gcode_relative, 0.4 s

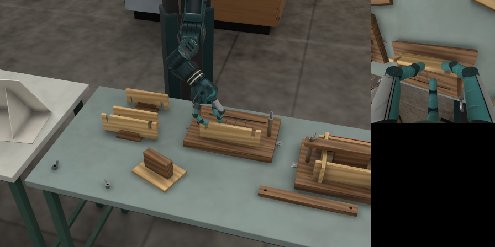R 549 -106 139, 15 26 -95, -86 -45 -26, 40, tips 0 -28 153, 25 14 153, -25 14 153. Base. Camera 1703 -528 1133, -74 21 -64, 29 96 -3

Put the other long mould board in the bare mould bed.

G91 G1 X-39.5 Y-76.7 Z16.3 A-13.5 B7.9 C-1.8 S40.7
